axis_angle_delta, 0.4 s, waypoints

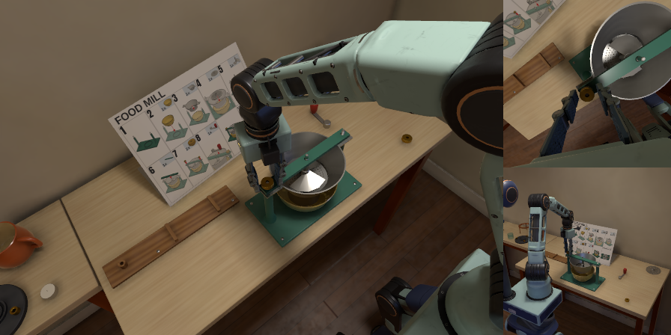R 489 93 206, -1 -1 -100, -38 -93 1, 42. Base. Camera 164 343 850, 48 -31 -82, -64 -76 -8

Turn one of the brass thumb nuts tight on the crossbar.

position: 0.0 0.0 0.0; rotation: 0.03 0.00 1.00 16.0
base: 0.0 0.0 0.0
